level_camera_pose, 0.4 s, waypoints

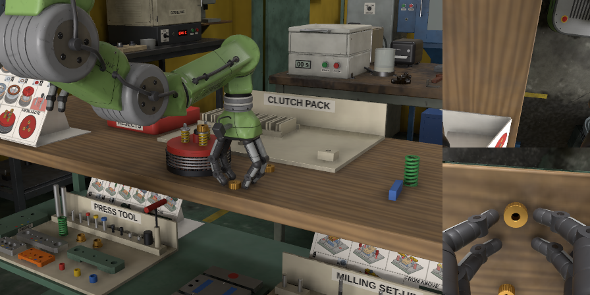R 31 387 1111, 0 100 0, -87 0 49, 35, tips 19 -25 146, 18 26 146, -18 25 146, -18 -25 146. L -339 265 1328, 0 100 0, -48 0 -88, 126, tips 18 91 135, 18 -91 136, -18 -90 136, -18 91 136. Base. Camera 1302, 0 28 96, 100 2 0
R508597528500600500413500549035t500500500i500500500m500500500r500500500 L415566582500600500452500412126t500500500i500500500m500500500r500500500 B500500500

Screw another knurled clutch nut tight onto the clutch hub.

R507597528500600499413500549008t500509499i500489498m500491498r500510498 Li500501500
